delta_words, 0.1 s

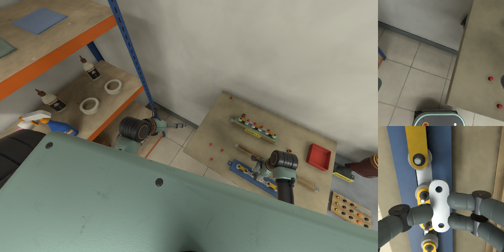R 361 773 128, 1 100 0, 53 0 85, 13, tips 0 -16 130, 12 14 130, -12 14 131. L -97 592 323, 34 78 52, 93 -20 -30, 126, tips 0 75 145, 12 -74 147, -12 -74 147. Base. Camera 1687, 0 89 46, 100 0 0

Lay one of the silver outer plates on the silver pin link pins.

R left 8 tipaway 0 close 13t500506497i500495498m500495498 L right 0 B500500500
